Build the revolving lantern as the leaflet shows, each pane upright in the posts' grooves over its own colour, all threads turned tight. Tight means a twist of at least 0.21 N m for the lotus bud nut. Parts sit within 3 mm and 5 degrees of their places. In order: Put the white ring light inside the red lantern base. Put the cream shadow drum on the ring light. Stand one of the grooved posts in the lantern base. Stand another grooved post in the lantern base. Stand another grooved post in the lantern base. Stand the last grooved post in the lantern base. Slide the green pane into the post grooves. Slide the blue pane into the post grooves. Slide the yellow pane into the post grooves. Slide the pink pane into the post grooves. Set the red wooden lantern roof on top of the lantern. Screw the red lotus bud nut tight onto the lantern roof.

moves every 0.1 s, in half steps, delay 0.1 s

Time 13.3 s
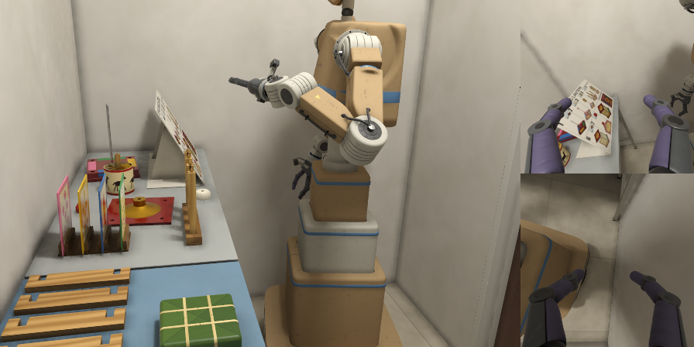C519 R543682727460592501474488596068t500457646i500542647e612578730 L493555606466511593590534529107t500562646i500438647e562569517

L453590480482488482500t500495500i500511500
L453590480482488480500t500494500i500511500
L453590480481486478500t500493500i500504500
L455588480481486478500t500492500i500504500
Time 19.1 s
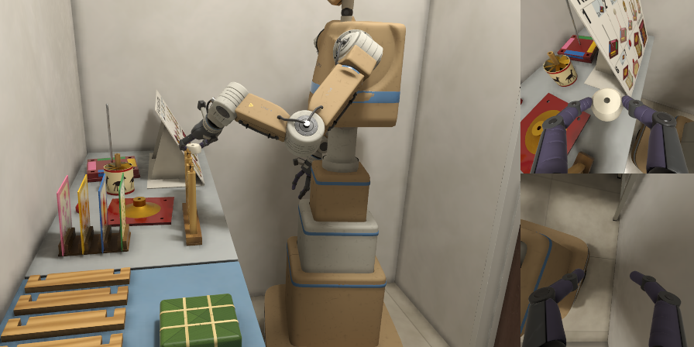C519 R543682727460592501474488596068t500457646i500542647e613578730 L450594597454562564581500559040t500529646i500472646e529569532

L444410493500490500500e443430497
L437414491500492500500e445428503
L435420491500492500500e449428510
L432422488501492502500
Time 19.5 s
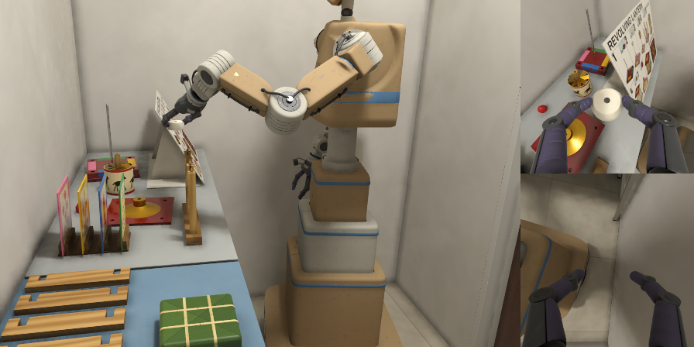C519 R543682727460592501474488596068t500457646i500542647e613578730 L437576595450562561577500564040t500529646i500472646e517555532

L437426489501492502500
L452436493
L470450496498496501500
L487470497
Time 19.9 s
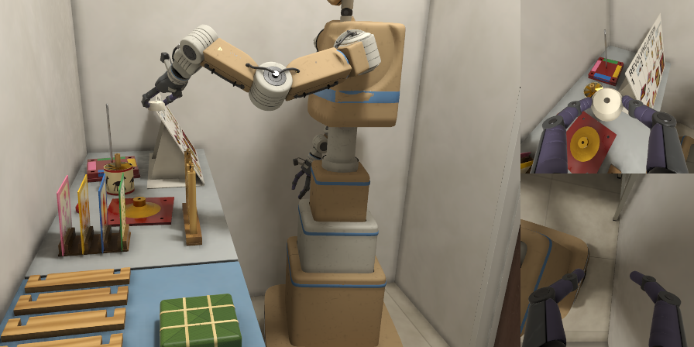C519 R543682727460592501474488596068t500457646i500542647e613578730 L425562593447561559574500567040t500529646i500472646e508541536

hold
hold
hold
B502501496
L502496501 B509504486
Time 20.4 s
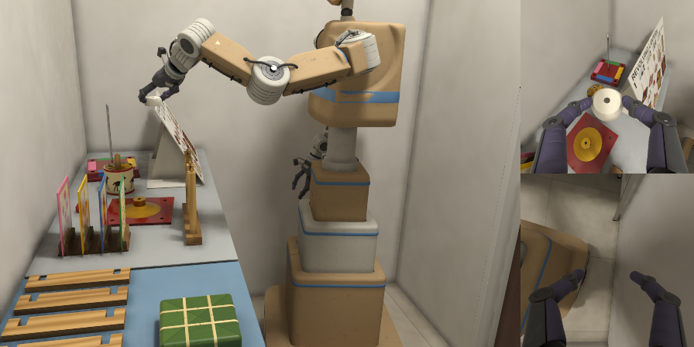C519 R543682727460592501474488596068t500457646i500542647e613578730 L423560592446562558573500568040t500529646i500472646e506538538

B518508472
B527512459
B536515446
B542517438
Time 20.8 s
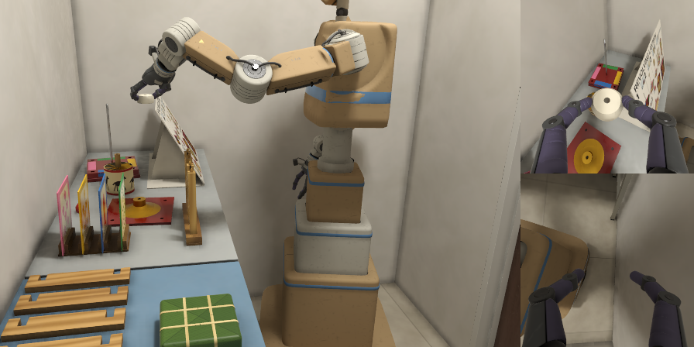C519 R543682726460592504481488598068t500457646i500542647e612578723 L414559601451562562578500562040t500529646i500472646e491538540

B547519431
B547519430
B546518430
B544517433
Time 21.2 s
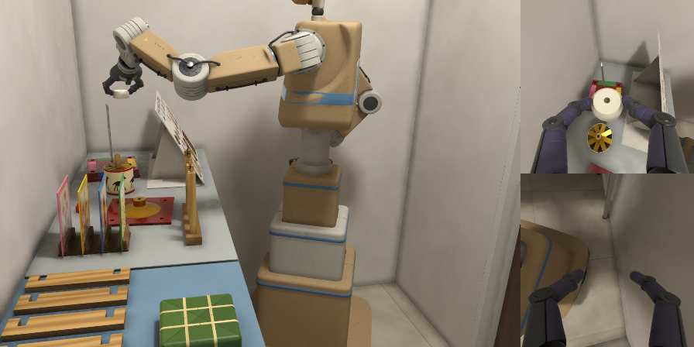C519 R540682723462592511501488599068t500457646i500542647e607578707 L388560625464562570589500546040t500529646i500472646e454538551

B538515443
B531513454
B522510466
B513506481
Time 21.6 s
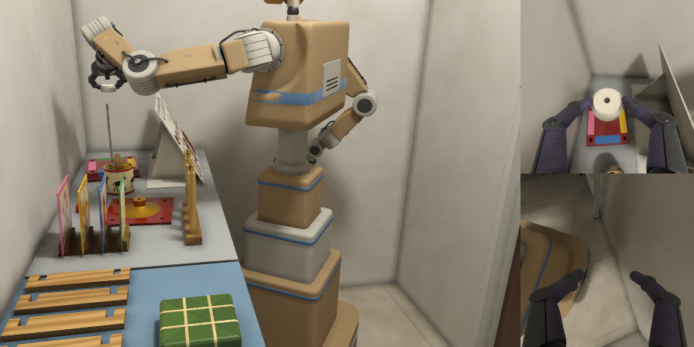C519 R537682721465592518518488598068t500457646i500542647e601578694 L371560651477562575595500530040t500529646i500472646e422538566

hold
hold
hold
hold
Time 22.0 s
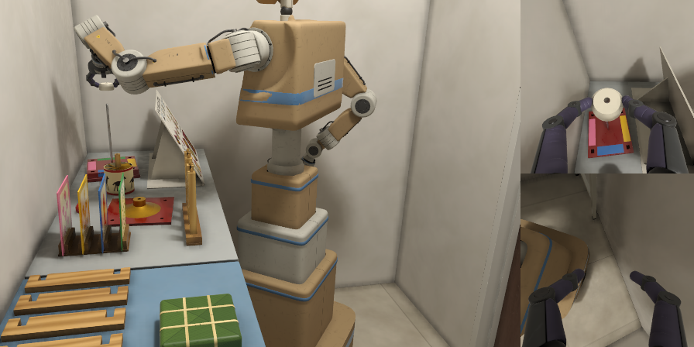C519 R537682721465592519521488597068t500457646i500542647e600578691 L369560657479562576596500526040t500529646i500472646e417538570

hold
hold
hold
hold
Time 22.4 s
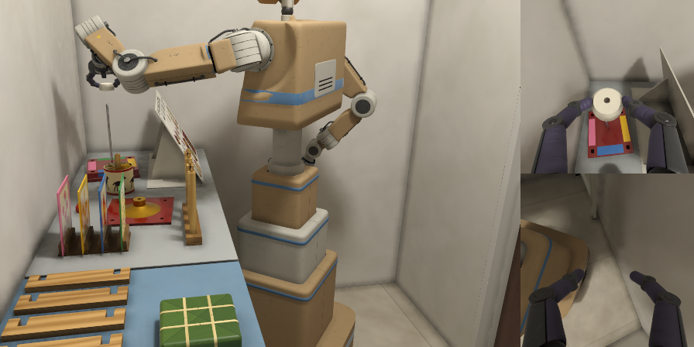C519 R537682721465592519521488597068t500457646i500542647e600578691 L368560657479562576596500526040t500529646i500472646e417538570

L503506497
L502516493
L502520493
L502518493
L502520496
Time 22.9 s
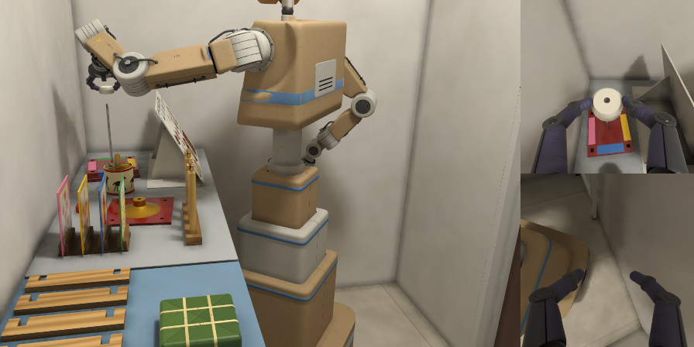C519 R537682721465592519521488597068t500457646i500542647e600578691 L368563656479562576596500527040t500529646i500472646e417540569

L501522499
L503522500
L503520500
L501512499
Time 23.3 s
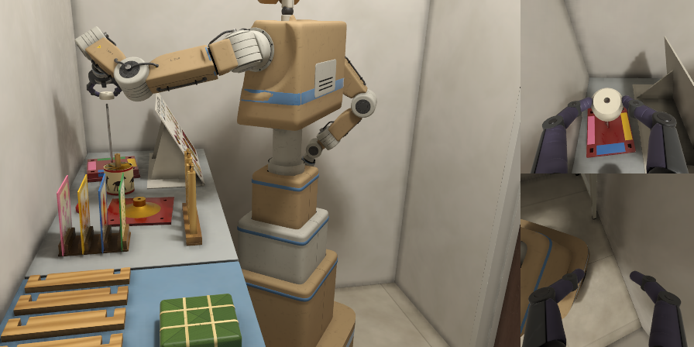C519 R537682721465592519521488597068t500457646i500542647e600578691 L368568655479562576596500526040t500529646i500472646e418543568

L501506499
hold
hold
hold
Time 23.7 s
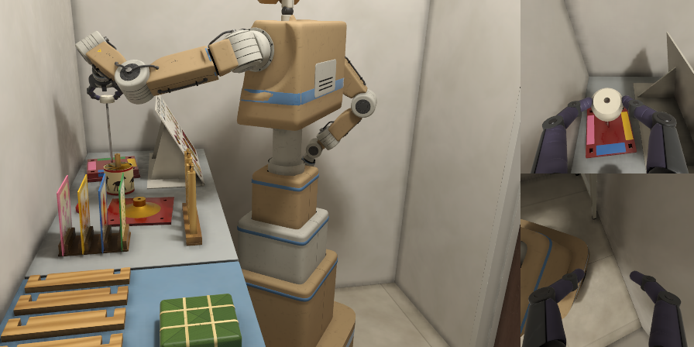C519 R537682721465592519521488597068t500457646i500542647e600578691 L368570655479562576596500527040t500529646i500472646e418544568

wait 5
L501500499
L500504497
hold
L501500499
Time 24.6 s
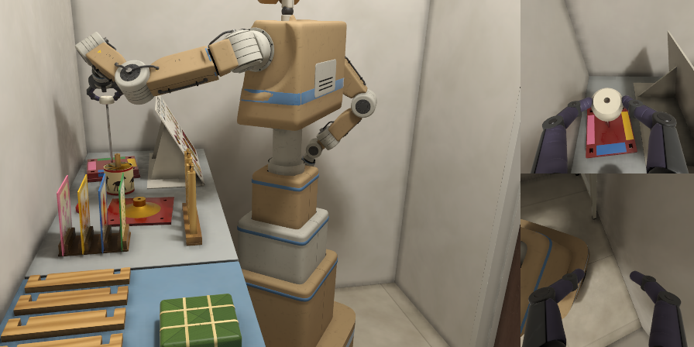C519 R537682721465592519521488597068t500457646i500542647e600578691 L368571655479562576596500527040t500529646i500472646e419545567

L501502499
L503506500
L504510499
L504508499
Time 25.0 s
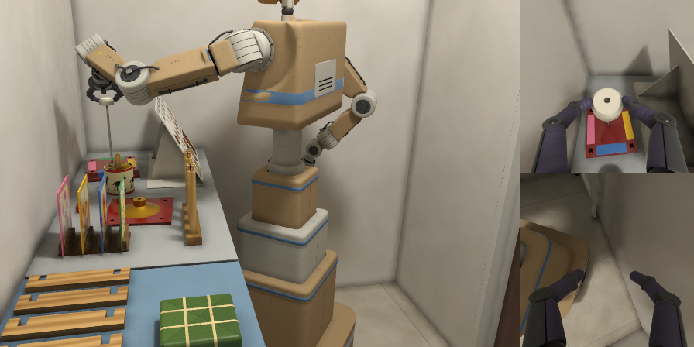C519 R537682721465592519521488597068t500457646i500542647e600578691 L368573655479562576596500526040t500529646i500472646e419545567

L501504499
hold
hold
hold
L503512500
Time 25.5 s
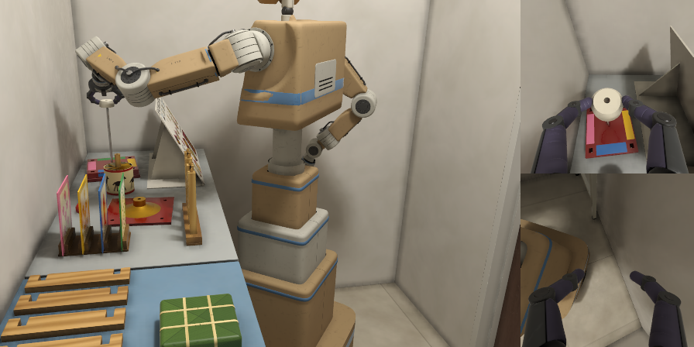C519 R537682721465592519521488597068t500457646i500542647e600578691 L368574655479562576596500527040t500529646i500472646e419546567

L503528500
L503546500
L501558499
L501564499
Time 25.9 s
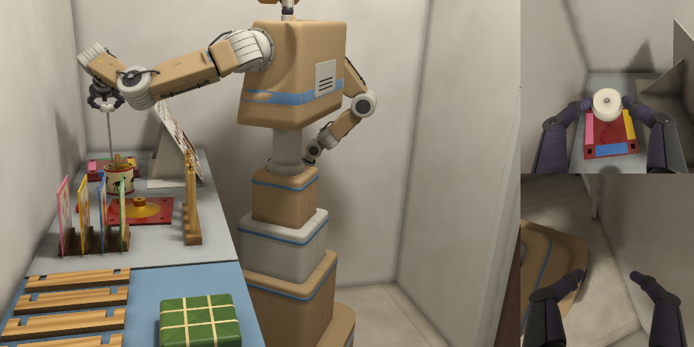C519 R537682721465592519521488597068t500457646i500542647e600578691 L368580655479562576596500526040t500529646i500472646e420549567

L503566500
L503566500
L503566500500498500500
L501566499
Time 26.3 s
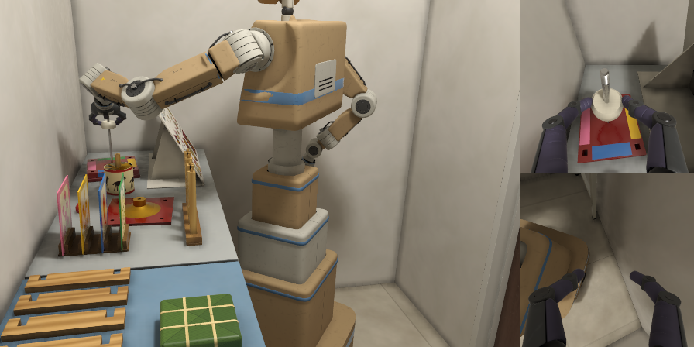C519 R537682721465592519521488597068t500457646i500542647e600578691 L368594655479562576596500526040t500529646i500472646e423556567

L500564500
L501566501
L503566500
L501566499
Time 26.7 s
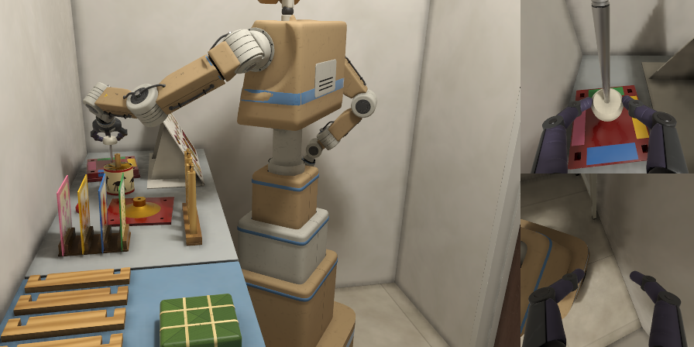C519 R537682721465592519521488597068t500457646i500542647e600578691 L368609655479562576596500527040t500529646i500472646e426561569

L500562500
L500554500
L503538500
L503526500
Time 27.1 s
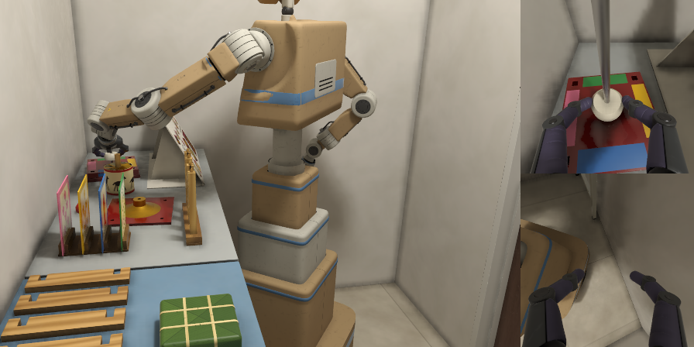C519 R537682721465592519521488597068t500457646i500542647e600578691 L368623655479562576596500527040t500529646i500472646e427564574

L500518500
hold
hold
hold
